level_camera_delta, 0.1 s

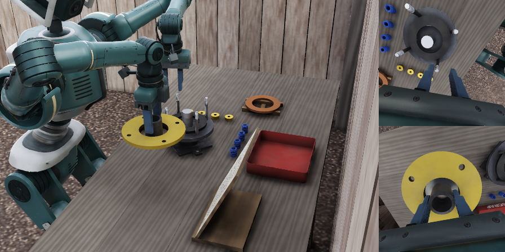R -115 675 1152, 0 100 0, 33 0 95, 46. L -71 708 1446, 0 100 1, -99 0 13, 34. Base. Camera 898, -1 51 86, 100 3 0

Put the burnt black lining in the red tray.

R499493501500500500490 L494530471499519500500
